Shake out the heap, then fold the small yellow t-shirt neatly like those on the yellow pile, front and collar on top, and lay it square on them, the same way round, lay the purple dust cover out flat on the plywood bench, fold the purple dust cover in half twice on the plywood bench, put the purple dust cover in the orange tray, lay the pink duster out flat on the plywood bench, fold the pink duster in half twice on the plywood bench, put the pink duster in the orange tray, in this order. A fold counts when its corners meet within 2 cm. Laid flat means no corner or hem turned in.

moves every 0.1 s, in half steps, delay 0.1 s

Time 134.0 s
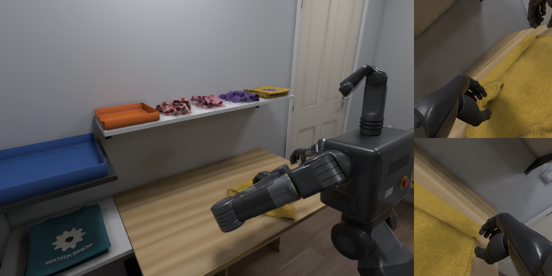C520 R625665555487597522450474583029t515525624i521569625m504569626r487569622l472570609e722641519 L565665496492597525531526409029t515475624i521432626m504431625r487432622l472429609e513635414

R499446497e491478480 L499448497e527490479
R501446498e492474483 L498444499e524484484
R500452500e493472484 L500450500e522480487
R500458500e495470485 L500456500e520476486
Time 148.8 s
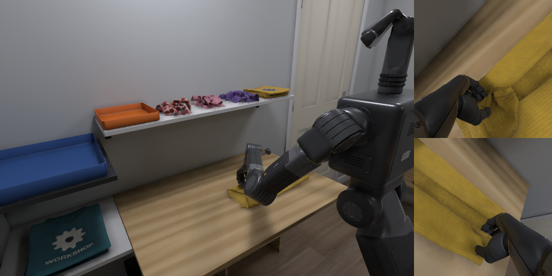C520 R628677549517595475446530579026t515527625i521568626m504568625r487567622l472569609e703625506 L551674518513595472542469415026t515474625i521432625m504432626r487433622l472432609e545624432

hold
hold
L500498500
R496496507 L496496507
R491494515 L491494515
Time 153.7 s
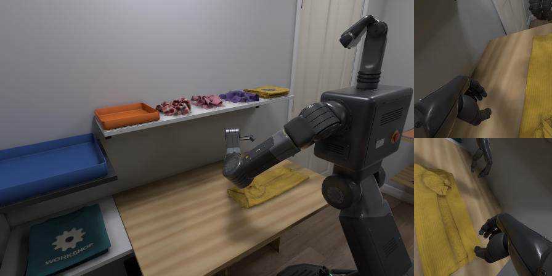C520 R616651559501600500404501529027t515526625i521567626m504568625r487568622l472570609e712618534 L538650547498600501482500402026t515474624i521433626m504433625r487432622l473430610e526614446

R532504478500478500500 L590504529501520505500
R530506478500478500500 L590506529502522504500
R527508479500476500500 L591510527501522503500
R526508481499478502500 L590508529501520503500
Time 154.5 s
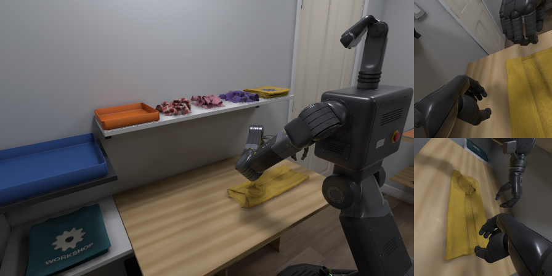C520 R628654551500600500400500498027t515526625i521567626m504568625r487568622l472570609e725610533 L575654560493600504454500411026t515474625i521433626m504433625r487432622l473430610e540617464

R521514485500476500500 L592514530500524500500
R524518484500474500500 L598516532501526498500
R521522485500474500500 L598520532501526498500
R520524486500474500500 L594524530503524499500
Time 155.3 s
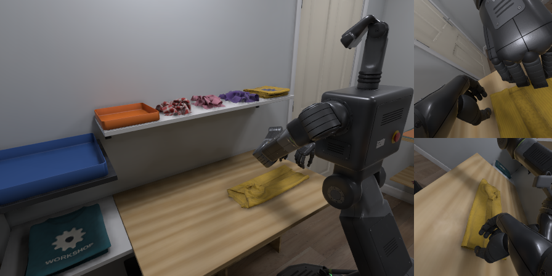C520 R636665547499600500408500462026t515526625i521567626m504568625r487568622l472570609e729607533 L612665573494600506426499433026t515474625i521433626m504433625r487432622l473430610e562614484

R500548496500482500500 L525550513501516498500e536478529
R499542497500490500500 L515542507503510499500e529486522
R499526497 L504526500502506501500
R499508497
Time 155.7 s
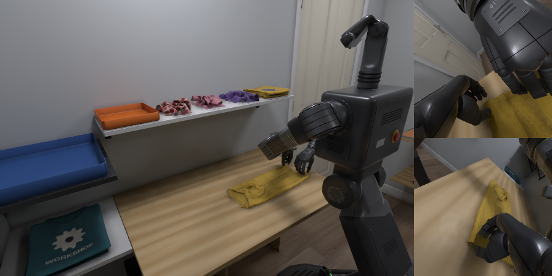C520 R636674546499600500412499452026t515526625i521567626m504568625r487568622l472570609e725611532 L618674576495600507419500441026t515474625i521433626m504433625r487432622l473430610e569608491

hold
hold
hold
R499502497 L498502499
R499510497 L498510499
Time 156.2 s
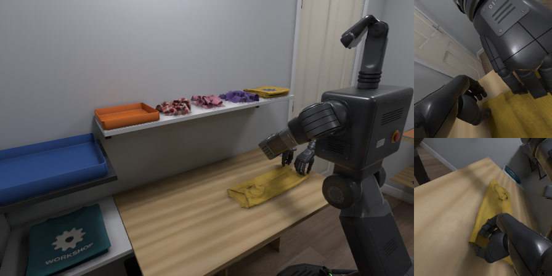C520 R636675546499600500412500452026t515526625i521567626m504568625r487568622l472570609e725611532 L618675576495600507419500441026t515474625i521433626m504433625r487432622l473430610e570608491

R499518497 L501518498
R498520499 L501520498
R499518497 L499516497
R499510497 L498510496
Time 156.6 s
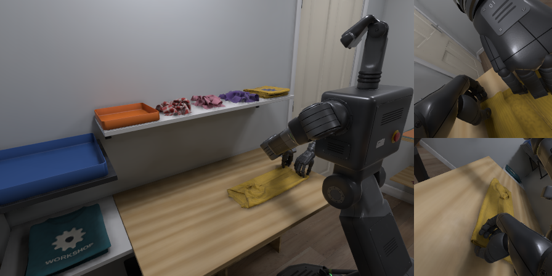C520 R636678546500600500412500452026t515526625i521567626m504568625r487568622l472570609e724613531 L618678576495600507419500441026t515474625i521433626m504433625r487432622l473430610e572609491

R501508498501498498500 L498508496
R501506498i500501500 L498506499
L498504499
R503504499
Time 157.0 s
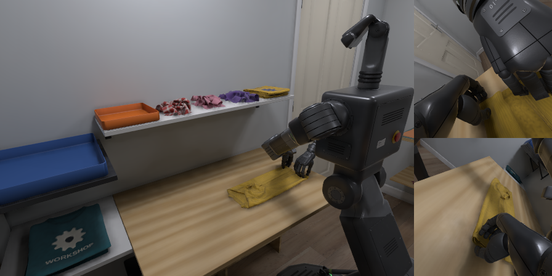C520 R636679546499600500413499451025t515526625i521566625m504566625r487568622l472570609e724613531 L618679576494600507419500441026t515474624i521433626m504433625r487432622l473430610e573609492

R501504498t500504499i500499500m500501500r500495500l500495500 L496504495t500498500i500502500m500501500r500504500l500505500
R498504496t500509498i500497499m500499500r500494500l500493500 L494504494t501493498i500505499m500502499r500506500l500507500
R496504495t500505499i500496500m500496500r500496500l500496500 L493504493t500495500i500505500m500505500r500504500l500504500
R496504495t500503499i500499500m500500501r500498500l500498500 L493504493t501496499i500502499m500501499r500504500l500503500
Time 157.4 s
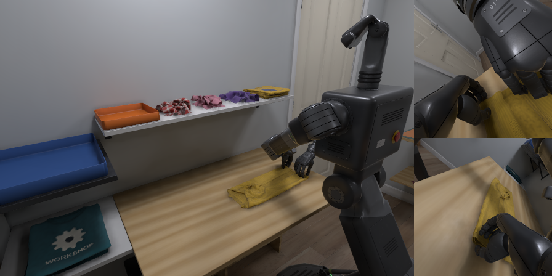C520 R635679546499600500413499451021t515530624i521566625m504566625r487564622l472566609e724613531 L617679576494600507419500441023t515472624i521435625m504434625r487436622l473434610e573609491

R496502495t501507498i500497499m500499500r500498500l500499500 L493504493t500501500i500501500m500501500r500503500l500503500
R494504494t501514496i500494498m500498499l500498500 L491504492t500497500i500504500m500505500r500506500l500506500
R491504495 L491504492t500499501i500503501m500504501r500506500l500506500
R490502494r500499500 L489504491i500504500m500504500r500506500l500506500
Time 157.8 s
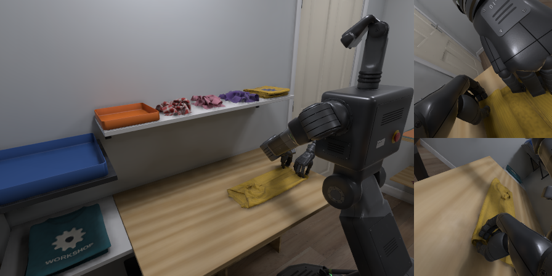C520 R634679545499600500413500451009t516538622i521561624m504562624r487561622l472563609e723614531 L616679575495600507419500441016t515468623i521438625m504437625r487441622l473439610e571610491

R493502493t501505498i500496499m500499500r500498500l500498500 L489504491t500499501i500506500m500505500r500506499l500506500
Rt501506498i500497500 Lt500498501i500506500m500505500r500506499l500506500
Lt500498501i500506500m500505500r500506500l500506499
Ri500497500 Lt500497501i500508499m500506500r500505500l500505499
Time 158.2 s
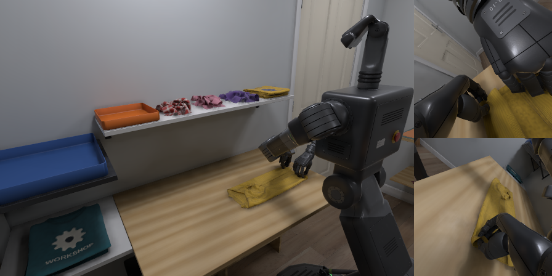C520 R633679545500600500413500451002t516542621i521558623m504561623r487559622l472561609e722614531 L615679575495600507419500441006t515464624i521443626m504443626r487448621l472446610e569610490

Rt500507498m500498501r500499500l500499500 Lt500496500i500508498m500506499
Ri500497499m500498500 Lt500494500i500509498m500506500
Ri499496499m500498500r500498500l500498500 Lt500498499m500507499
Rt500508497m500498500 Lt500496499i499504499m500502499
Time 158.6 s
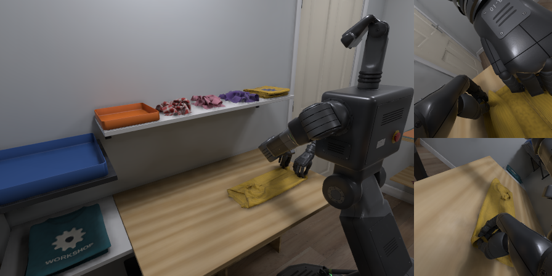C520 R633679545500600500413500451002t516542622i521557624m504560624r487558622l472560609e722614531 L615679575495600507419500441000t515462625i522447626m504447626r487453621l472451609e569610490

Lt501488496i499507497m501504497
Ri500496499 Lt501481494i498510496m501505497
Rm500498499r500499500l500499500 Lt502478492i498512495m501507497
Rt501509497i500495499
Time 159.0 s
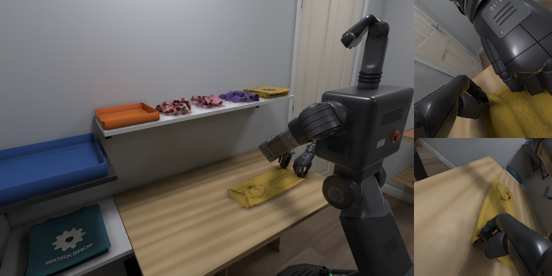C520 R633679545500600500413500451001t516542622i520557624m504559624r487557622l472559609e722614531 L615679575495600507419500441000t515461625i521448626m504449626r487453621l472451609e569610490

R499494497 L495498497
R498484496m500497500 L491488495e481494500
R493470493i500495498r500499500l500499500 L485476493e467486501
R489458491t501509497i500494498 L484464492e457478502
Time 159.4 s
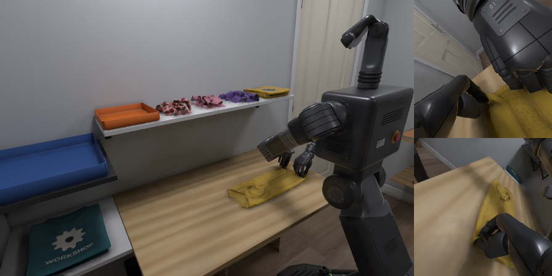C520 R633677544500600500413500451000t516543622i521557624m504559624r487556622l472558609e722614531 L614678574494600507419500441000t514461625i520447626m504449626r487453621l472451609e568610490

R486454489t501510496m500497499r500499500 L483456490e454472502
R484456488r500499500l500499500 L482456487e452468501
R481458486 L480458483e454472498
R477462484m500497499 L480462483
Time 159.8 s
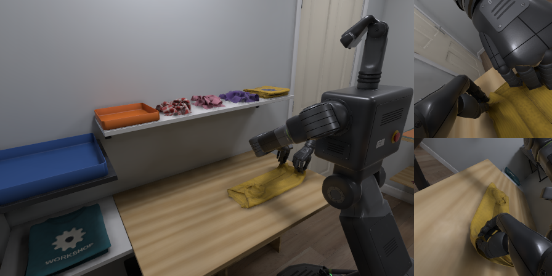C520 R630669542500600500413500451000t516543622i521557624m504558625r487555622l472557609e722613533 L611669572495600507419500441000t514461625i520447626m504449626r487453621l472451609e558605490

R480468483 L483468485
R484476488 L486474489
R491488492i500493498 L491486492
hold
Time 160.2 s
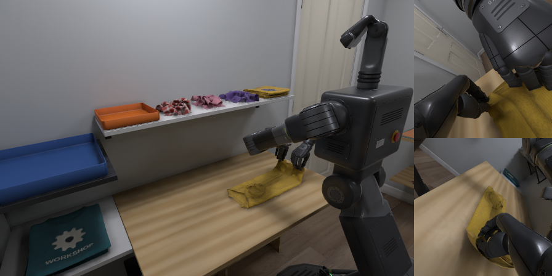C520 R626663540500600500413500451000t516543622i521557624m504558625r487555622l472556609e720613535 L607664570495600507419500441000t514461625i520447626m504449626r487453621l472451609e551602488

Rr500499500
Rl500499500
Rt500511496m500497499
hold
R498496496 L498496496
R492486490m501496499 L490484494503500499500
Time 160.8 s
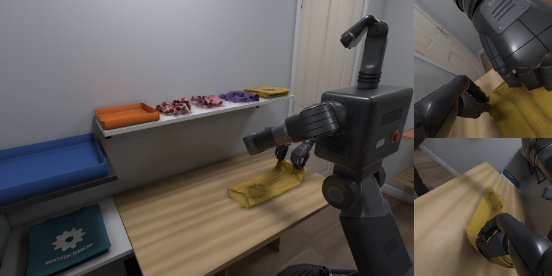C520 R626663540500600500413500451000t516543622i522557625m504558625r487554622l472555609e720613535 L607664570495600507419500441000t514461625i520447626m504449626r487453621l472451609e551602488

R483472482i499492498 L481470489504500500500
R471458475502500501500 L468456480508500502500
R461450467i499492497r500499500l500499500 L459448475509500501500
R456448464503502502500t501512495i499492497m500496498 L454448472511500502500
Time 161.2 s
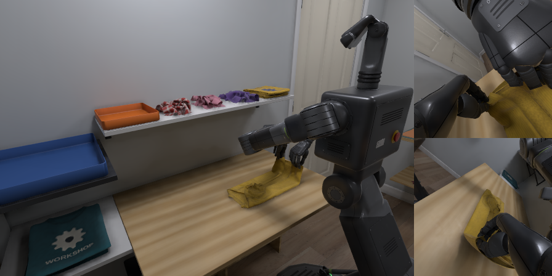C520 R622657537500600501413500451000t516542623i521557625m504557625r487554622l472555609e718613536 L603657568494599511419501441000t514461625i520447626m504449626r487453621l472451609e545600486

R455452463 L452452471511500502500
R455456463502500501500 L452456468511500502500
R453462462502500501500 L450460467509498501500
R450466463 L449466464509498501500e450482455
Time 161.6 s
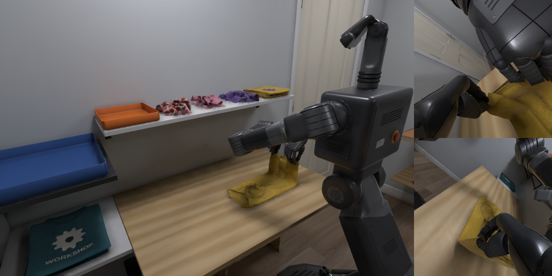C520 R613648530499600502412500452000t516542623i521557625m504557625r487553622l472554609e709616538 L593648562493598518419505441000t514461625i520447626m504449626r487453621l472451609e533597478

R447468461502500501500 L447468463509500501500
R445470459 L444470461510500499500
R443472458502500501500 L443474458510500499500
R443476458 L442478457510500499500
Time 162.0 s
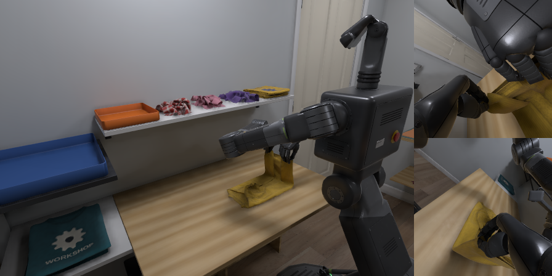C520 R602642522498600503412500452000t516542623i521557625m504557625r487553622l472554609e697619540 L582642555493596525420509441000t514461625i520447626m504449626r487453621l472451609e523594468

R442480457502500501500 L442482457510500499500
R443486458 L443488458508498498500
R443494458501500503500 L442494460507500497500
R444504461502502504500 L444504461503500495500
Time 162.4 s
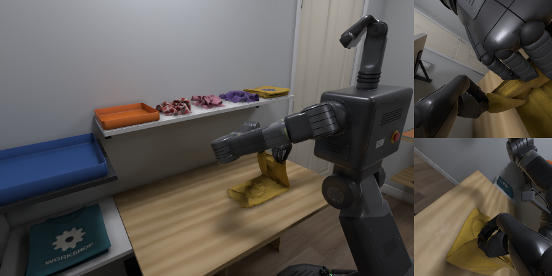C520 R589639514498600504412500452000t516542623i521557625m504557625r487553622l472554609e681621540 L570639547494595532420514442000t514461625i520447626m504449626r487453621l472451609e515592454

R444512461 L441512462502500492500
R447518461503502502500 L444518461501500491500
R447522461 L441524462501502491500
R446526462502502501500 L446528462501502491500
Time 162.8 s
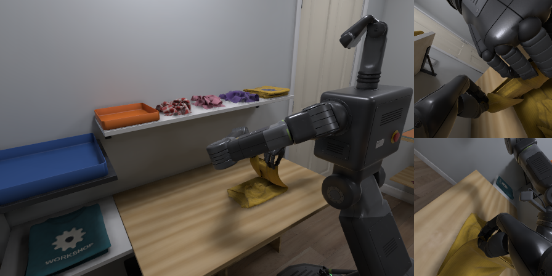C520 R578642506497600506412500453000t516542623i521557625m504557625r487553622l472554609e670623536 L558642539499594533421519442000t514461625i520447626m504449626r487453621l472451609e511591441

R447530463502502501500 L445530464501500491500
R450532463503502502500 L446532465498500492500e499504460
R452532464 L450532467498502492500e501506468
R453534466502502501500 L453536466497504489500
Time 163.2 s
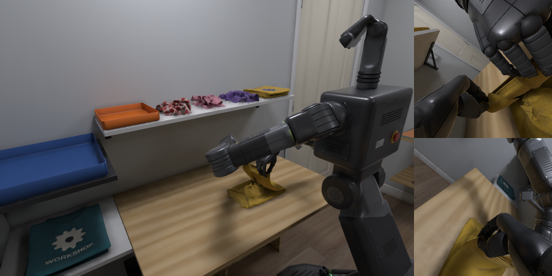C520 R566649499497600508411501454000t516542623i521557625m504557625r487553622l472554609e660625530 L546648532505594533422524443000t514461625i520447626m504449626r487453621l472451609e511592431

R456538468 L454540467497504489500
R458542470501502498500 L455544470496504488500
R458546470501502498500e460490485 L455546470496502488500
R458546472e457476504 L458548472496502488500
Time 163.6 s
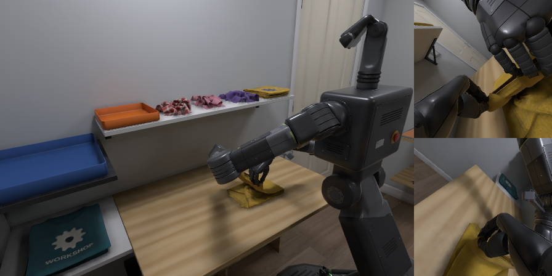C520 R556657492498600508411502455000t516542623i521557625m504557625r487553622l472554609e652626523 L537657525514594531423530444000t514460625i520447626m504449626r487453621l472451609e512596426

R459548475502502501500e454470510 L458550472497504489500
R461550476e453470504 L462552474497504489500
R463548475500502500500e452470499 L463548475497502489500
R472538481e459472498 L472540481498502492500
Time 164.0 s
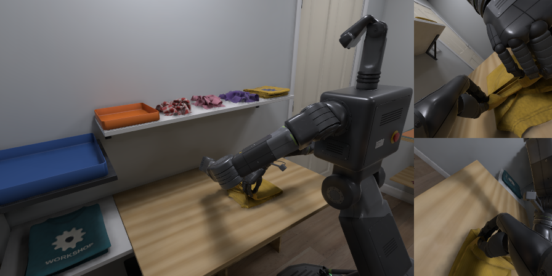C520 R548668487499600509410503456000t516542623i521557625m504557625r487553622l472554609e643621524 L528668520523593528424536445000t514460625i520447626m504449626r487453621l472451609e515601427

R481526486e471478498 L482526487499502495500
R491512495e484488500 L494512494
R499502497
L503498499
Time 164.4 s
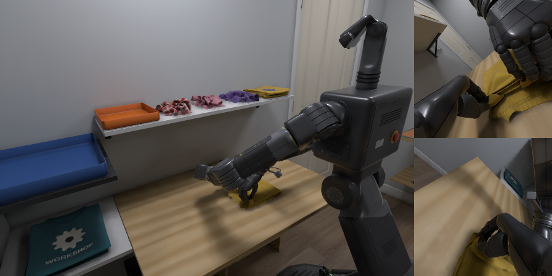C520 R544673485499600509410503457000t516542623i521557625m504557625r487553622l472554609e636616524 L525673517527592528425538446000t514460625i520447626m504449626r487453621l472451609e517605430

hold
hold
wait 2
R503498502 L503498502
hold
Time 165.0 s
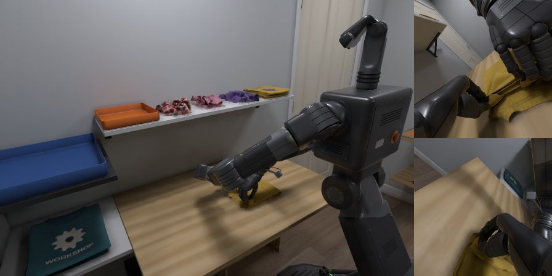C520 R544673485499600509410503457000t516542623i521557625m504557625r487553622l472554609e636616524 L525673517527592527425538446000t514460625i520447626m504449626r487453621l472451609e517605430

hold
hold
R497500493t501511496m500497499 L496500495t503481493i500513495m500506497r500499500l500499501
R488504488t500503499i500498499m500501500r500505500l500505501 L488502488t502491496i501505498m500499498r500493501l499494501
R480504483500498504500t499491501i500506500m500507500r500511500l499510501 L478502482t501505499i501493499m500489499r499486501l499487501
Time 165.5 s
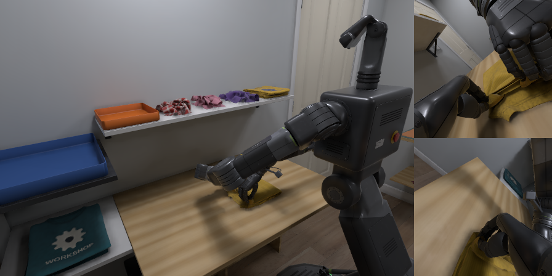C520 R544673485499600509410503457000t516542623i521557625m504557625r487553622l472554609e636616524 L524673517527592527425538446000t514460625i520447626m504449626r487453621l472451609e517605430

R475500483498498508500t499485501i500510500m500510500r500509499l500512500 L471500478t500513500i500486500m501488500r500485500l500482500
R475496483495500511500t499483501i500511500m500509500r500509500l501507499 L469496479t500515500i500483500m500485500r501490499
R479494485496504514500t500490501i500506501r500507500l501507499 L470494480i500490500m500492500r501491500
R482486484498510518500 L471484482t500504500i500497499r500494500l501496499
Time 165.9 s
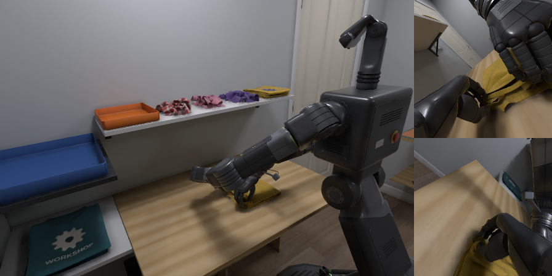C520 R538674481495600507410498456021t515530624i521565625m504566625r487563621l472566609e634617520 L519674513527592527425538446019t515470624i521435626m504437625r487438622l472434610e517604429

R487474483500514519500 L475476483
R494470487501518514500t500501500 L484470488498502503500i500501500
R500468493501522510500m500499500e504508493 L496470495497504505500
R505470499500524504500e499498502 L502468501498506508500e486476496
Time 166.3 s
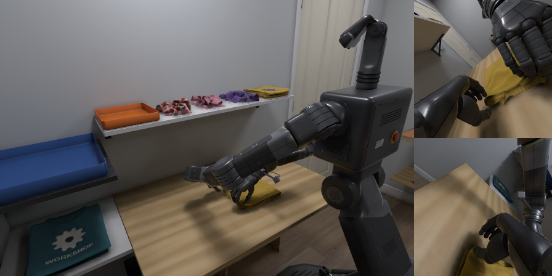C520 R534670478484598508407488464027t515526624i521567626m504568625r487568622l473570609e636620517 L513670510526593527425537446027t515474624i521432625m504433625r487432622l473430609e515602428

R510470499499524502500 L503470502495508509500
R515472502498524499500 L502470504495508509500
R518472502498522499500e501500503 L505472503495508509500
R523470505498522499500e501492514 L506468506495508509500
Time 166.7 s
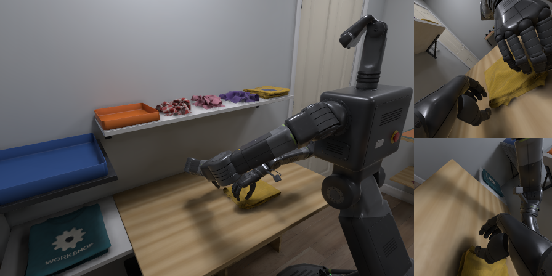C520 R536664478484598510403486481026t515526624i521567626m504567625r487568622l473570609e637621516 L513665510522595523420531449027t515474624i521433625m504433625r487432622l473430609e513598427

R526470507497522501500e504496512 L507470507495508509500
R531470510497524501500 L509468508495508509500
R537472513498524499500 L509470508495508509500
R543472517498522499500e513498522 L513468510496508507500
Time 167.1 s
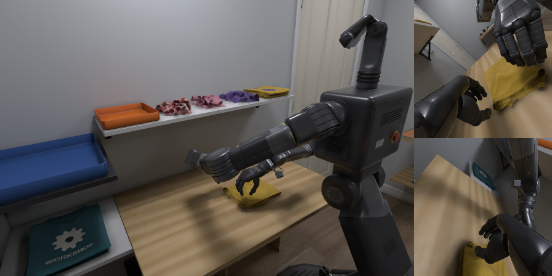C520 R541659480485598510401485497026t515526624i521567626m504567625r487568622l473570609e639621519 L514659512518597518416524452027t515474624i521433625m504433625r487432622l473430609e511594428

R547472519498522499500e512492531 L514470511496508507500
R542476519498518499500e513494524 L513474510496506507500
R532482513498512499500 L509480508499504506500
R519490507
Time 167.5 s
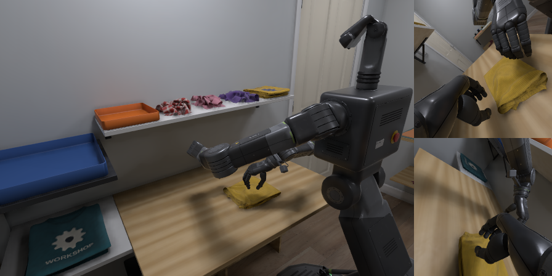C520 R549653483487599511402486512026t515526624i521567626m504567625r487568622l473570609e642621523 L515653514513598515412518456027t515474624i521433625m504433625r487432622l473430609e510591429

R509496501501502498500
hold
R501498498500500500500
hold
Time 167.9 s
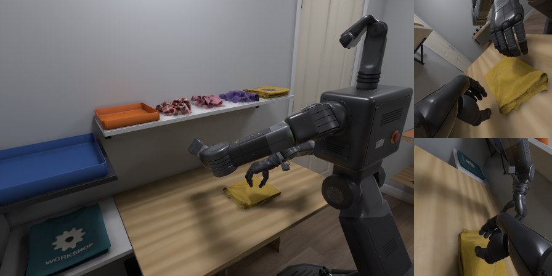C520 R551652484488599511402487515026t515526624i521567626m504567625r487568622l473570609e643621524 L516652514512598514412517457027t515474624i521433625m504433625r487432622l473430609e510591430

hold
L504496500
L504496500
L504496500
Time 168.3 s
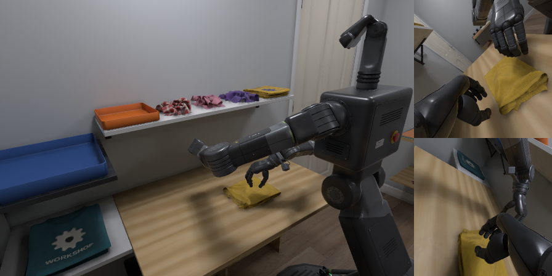C520 R551652484488599511402486515026t515526624i521567626m504567625r487568622l473570609e643621524 L516652514512598514412517457027t515474624i521433625m504433625r487432622l473430609e510591430

hold
hold
hold
R510498504500508500500t500494500i500505499m500506500r500505500l500505500 L508498502499502502500t500506500i500494500m500494500r500494500l500494500
R516498508498516499500t500493500i500507499m500507500r500507500l500507500 L516498505497504501500t500507500i500493500m500493500r500493500l500493500
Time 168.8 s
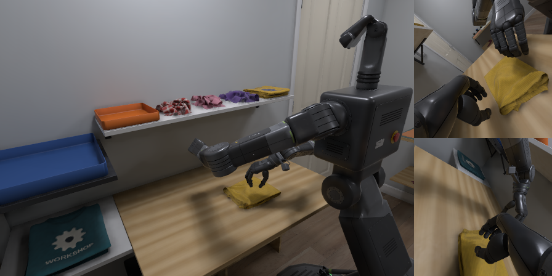C520 R551652484488599511402486516026t515526624i521568626m504567625r487568622l473570609e643621524 L516652514512598514412517457027t515474624i521433625m504432625r487432622l473430609e510591430

R523498512496524500500 L526498511497504501500
R526498516496530500500i500503500 L529498513496506502500
R527500517495534497500 L534500514496506502500
R527500517495536497500e498504492 L534500514496506502500
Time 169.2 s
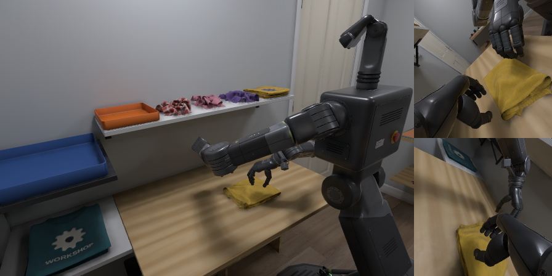C520 R556652487491599510407488533039t515520624i521574625m504574625r487575622l473577609e646624522 L521652516511599512410515460040t515481624i521426626m504426625r487425622l473423609e510591432

R526500516494534499500e493494503 L534500514498506503500
R525500517497534498500e496498500 L531500514498508503500
R527502517497534498500e500508488 L533502515496508502500
R527502514495534497500e502512482 L534504514496506502500
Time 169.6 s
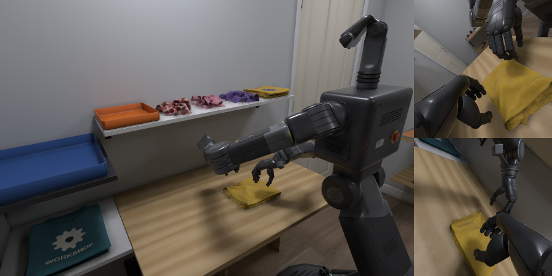C520 R561653490494600508417491556040t515520624i521574625m504574625r487575622l473577609e646625521 L527653519510599509408513464040t515481624i521426626m504426625r487425622l473423609e511592435

R526502516495534497500e498504492 L534502514496506502500
R524500515495534497500e493496500 L536502515496506502500
R523502516496534500500e495498497 L533504515496506502500
R523502516496534500500e499504490 L533504515498506503500
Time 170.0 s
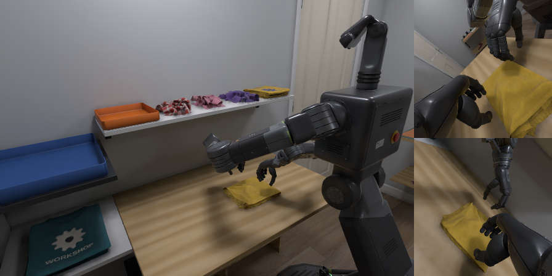C520 R566654494497600505433494574040t515520624i521574625m504574625r487575622l473577609e646626519 L534654522509599505406510467040t515481624i521426626m504426625r487425622l473423609e512593440

R523502516495534497500e497502493 L533502515498508503500
R523502516495534497500e490494501 L535502516496508502500
R523502516497534498500e489490507 L535504516496506502500
R520502512496532500500e485482517 L535504516496506502500
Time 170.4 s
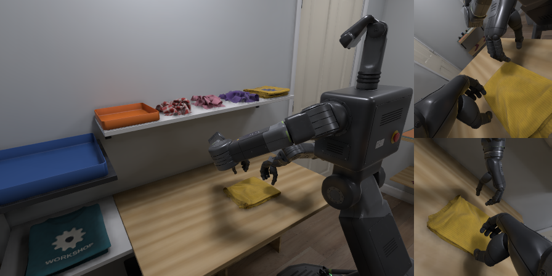C520 R570655497499600502453498588040t515520624i521574625m504574625r487575622l473577609e645626518 L540655525508600503404508472040t515481624i521426626m504426625r487425622l473423609e513594445

R511500505495526501500e455434559 L529504513
R514500511498522499500e437396584 L526502511499504502500
R517502518502522497500e456420557 L523502509501504503500
R519504519499524497500e474452527 L526502511501504503500
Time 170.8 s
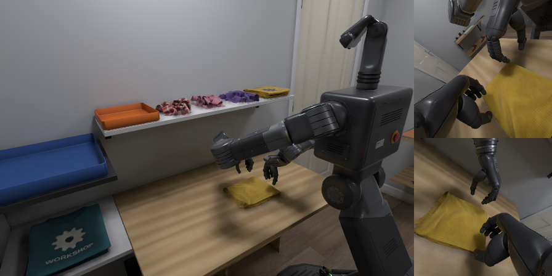C520 R573655499499600501471499596040t515520624i521574625m504574625r487575622l473577609e638614529 L545657528506600501403506475040t515481624i521426626m504426625r487425622l473423609e515595450

R518504516498528499500e478460517 L534502514501504503500
R518504520500534500500e475454518 L542504516499506502500
R517506522501534498500e477460514 L544504520499506502500
R516508524501534498500e482470510 L540508519500506504500e512500531
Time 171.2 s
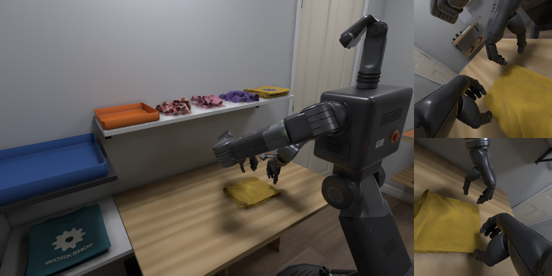C520 R576657503500600500492500600040t515520624i521574625m504574625r487575622l473577609e633605534 L552658531505600501402505479040t515481624i521426626m504426625r487425622l473423609e517596454

R514510523500534500500e489478507 L540508519500506504500
R514512523500534500500e493486503 L541508518501506503500
R514514523500534500500e496492502 L539510517501506503500
R515516518498534499500e497498501 L536514515501506503500
